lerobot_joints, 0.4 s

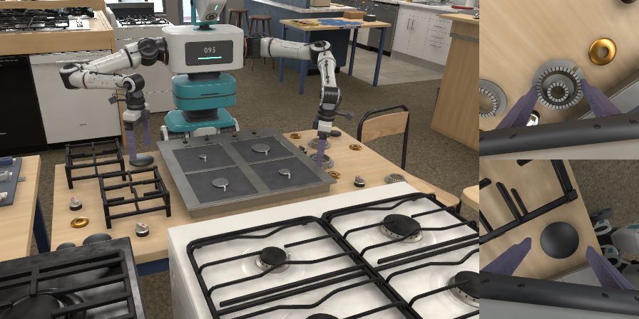R joints 36 76 -41 128 79 -94 -11, 336 -334 859, 0 0 -100, -85 53 0, 116. L joints 94 43 -113 70 102 -73 -98, 549 326 822, -3 -3 -100, 84 -54 -1, 89. Torso joints 338. Base. Camera 1798 -459 1529, -84 30 -45, 33 94 2
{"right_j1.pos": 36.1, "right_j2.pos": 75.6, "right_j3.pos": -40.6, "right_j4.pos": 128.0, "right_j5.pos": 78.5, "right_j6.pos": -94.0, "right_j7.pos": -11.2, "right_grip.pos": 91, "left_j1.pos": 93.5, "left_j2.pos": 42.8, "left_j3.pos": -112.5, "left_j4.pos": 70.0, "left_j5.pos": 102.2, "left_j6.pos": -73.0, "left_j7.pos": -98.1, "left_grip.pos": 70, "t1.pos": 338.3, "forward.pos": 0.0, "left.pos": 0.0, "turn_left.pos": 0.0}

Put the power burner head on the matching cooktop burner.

{"right_j1.pos": 36.0, "right_j2.pos": 75.7, "right_j3.pos": -40.6, "right_j4.pos": 128.0, "right_j5.pos": 78.6, "right_j6.pos": -93.9, "right_j7.pos": -11.2, "right_grip.pos": 91, "left_j1.pos": 94.5, "left_j2.pos": 43.2, "left_j3.pos": -112.1, "left_j4.pos": 70.7, "left_j5.pos": 102.2, "left_j6.pos": -74.1, "left_j7.pos": -97.8, "left_grip.pos": 62, "t1.pos": 338.4, "forward.pos": -0.1, "left.pos": 0.0, "turn_left.pos": 0.0}
